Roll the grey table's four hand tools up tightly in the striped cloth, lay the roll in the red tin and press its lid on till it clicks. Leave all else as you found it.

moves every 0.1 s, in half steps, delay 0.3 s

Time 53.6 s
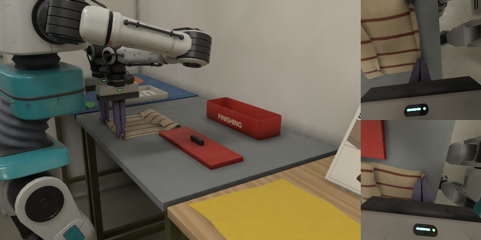C518 R453605523500600500412500453002e513529478 L432606561501600500412501453002e384526618

R561424529501502496500 L562424531502500497500
R577428538502500494500 L574428538504500495500
R586438545503500492500 L585438544503500492500
R592450547504500491500e506456489 L592450547504500491500
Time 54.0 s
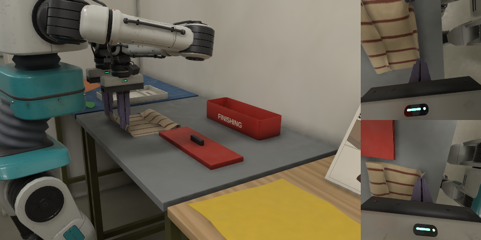C518 R459596525500600501412501453002e515523476 L438596564501600500412501453002e386520618

R597462548504500488500 L595462549506500489500
R598484549505500486500 L597482551507500488500
R597504551508500486500 L599504552508500486500e534498485
R597520551509500484500 L598520549509500484500e536506482
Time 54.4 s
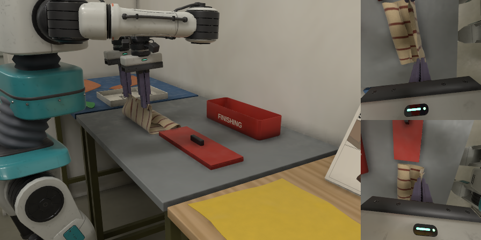C518 R477582535505600503412506453002e518513473 L456582573505600503412506453002e392513617

R595530547509500484500 L594528548509500484500e533510482
R587536543508500486500 L586536545506500485500
R575538539507500488500 L580538540505500486500
R559540532 L562542531506500489500
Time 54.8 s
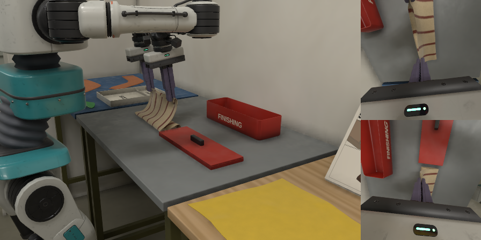C518 R498582546514599507413516454002e518511472 L477581585514599507413516454002e400513614

R542544521504500495500 L543544523
R531546516 L532546517
R525548514 L525548514
R511546506 L511546506
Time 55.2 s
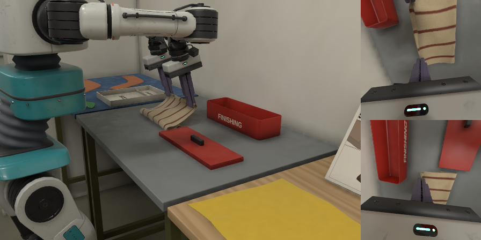C518 R515589555521597511414524455002e517515475 L494589594522597511414524455002e408517609

R497538500501500498518 L497538500501500498518
R494522498 L494522498
hold
hold
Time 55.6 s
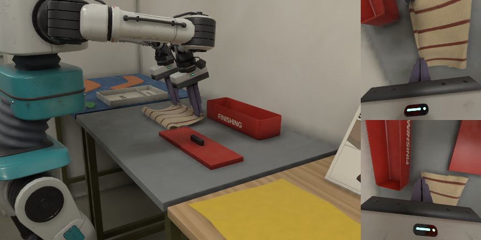C518 R520600558522597512414525455002e516520477 L499599596523597512414525455002e411522606

R500498500 L498496499
R500490500 L500476500
R500478500 L497452500
R500462500 L474432501499500502500
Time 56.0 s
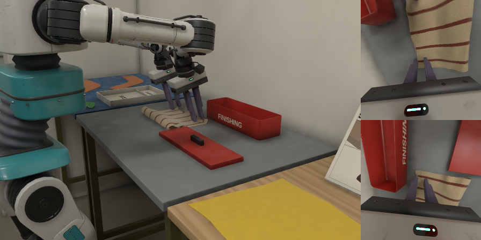C518 R519602558523597512415526455020e515522477 L498602596523597512415526455020e411524606

R494450501499500502540 L447428500498500506520
R478450503496500505540 L419444501497500508500
R462460507495500506540 L398468503494500511500
R444478511496500509540 L388478506493500512500e425480536
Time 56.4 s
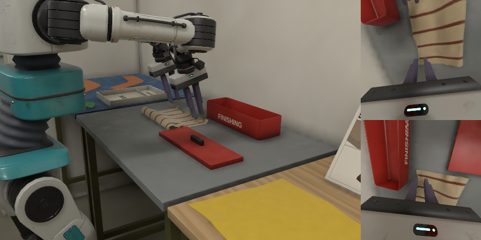C518 R519598557523596512415526455020e516519476 L496593596523597512414526455020e408519608

R433496512493500512522 L386480504493498512500e418480533
R432506511492500514500 L386480502493500512500
R432506511493500512500 L386478502493500512500
R432506511493500512500 L386478504495500514500
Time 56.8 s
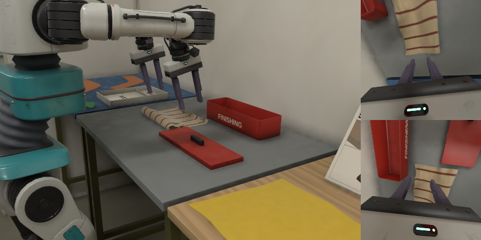C518 R511589559518598510413521454073e515516479 L475583597517598509413519454040e394514617

R432506511493500512500 L388480503495500514500
R437506510496500512500 L388480503493500512500
R447504510496500509500 L390480503494500511500
R460502507496500509500 L412482501496500509500
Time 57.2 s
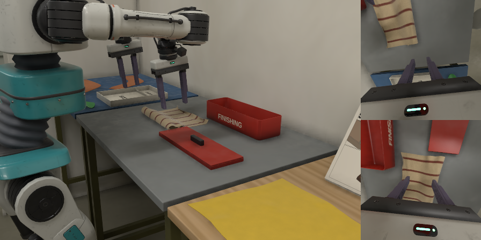C518 R496590561509600504412510454076e512517486 L450578597509599505412510453040e374511621

R472502504 L437488500496500509500
L467494500
R497502500
hold
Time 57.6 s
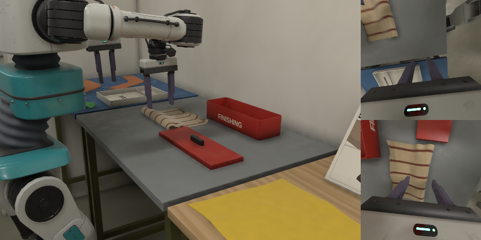C518 R484591563501600500412501453076e508519492 L428574597503600501412503453040e355509621

hold
R505518504499498502500
R511538506
R509546504500500500500
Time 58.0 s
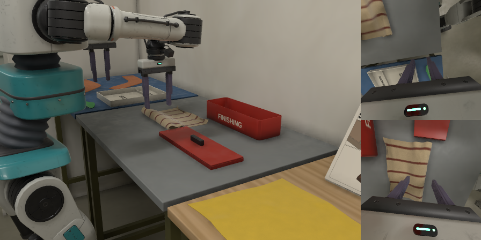C518 R483591563501600500412501453076e508519492 L424573597500600500412500453040e352509620

R506544502
R502540501
R502536501
R500522500
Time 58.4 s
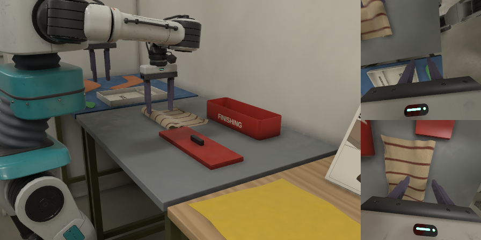C518 R484598564500600500412500453076e507522493 L424573597500600500412500453040e353509620

hold
hold
R500500500500500500494
hold
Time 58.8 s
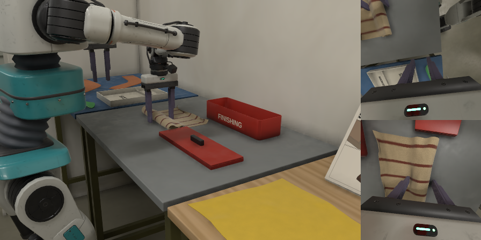C518 R484605564500600500412500453076e506526493 L424573597500600500412500453040e353509620

hold
hold
hold
R500500500500500500494
hold
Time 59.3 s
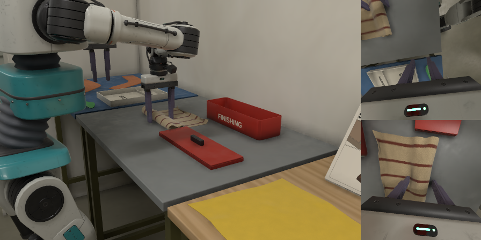C518 R484605564500600500412500453072e506526493 L424573597500600500412500453040e353509620

R500500500500500500494
hold
R500500500500500500494
hold
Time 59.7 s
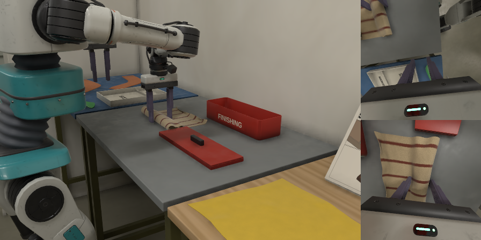C518 R484605564500600500412500453058e506526493 L424573597500600500412500453040e353509620

R500500500500500500494
hold
R500500500500500500494
hold
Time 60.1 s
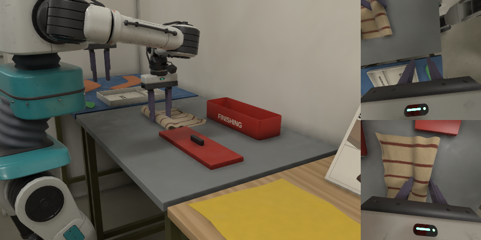C518 R484605564500600500412500453048e506526493 L424573597500600500412500453040e353509620

R498504499500500500494
R498504499
hold
hold
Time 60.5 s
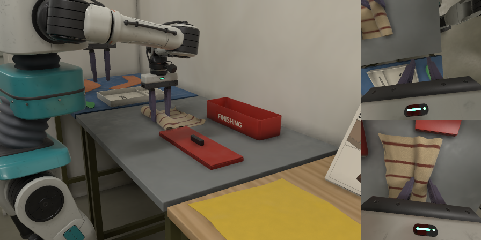C518 R484605564500600500412500453044e506526493 L424573597500600500412500453040e353509620

R498504499499500502494
hold
hold
hold
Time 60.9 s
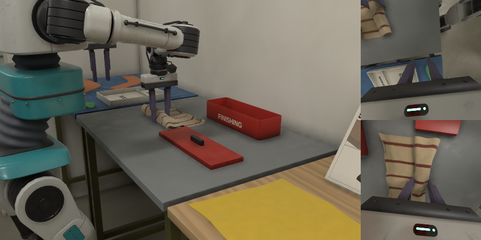C518 R484605564500600500412501453044e506526493 L424573597500600500412500453040e353509620

hold
hold
hold
hold
